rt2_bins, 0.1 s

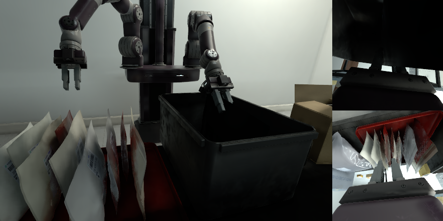R 418 -422 276, 51 1 -86, -2 100 0, 24. L 564 96 208, 69 1 -73, -1 100 0, 28. Camera 1060 -272 394, -91 27 -32, 27 96 3

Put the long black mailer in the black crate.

0 128 128 128 128 128 128 190 127 128 127 128 128 128 199
